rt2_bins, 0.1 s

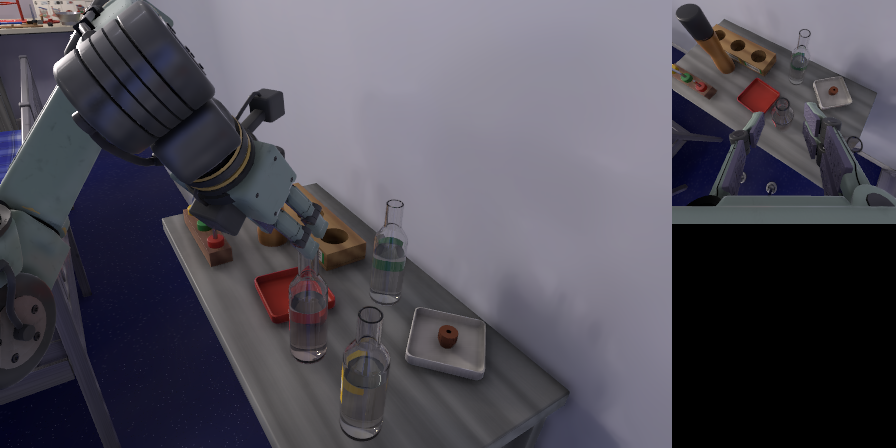R 509 -139 1058, 61 17 -77, 28 -96 0, 50. Base. Camera 240 -468 1321, 62 59 -52, 70 -71 3

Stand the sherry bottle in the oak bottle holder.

0 131 128 127 129 126 128 148 128 128 128
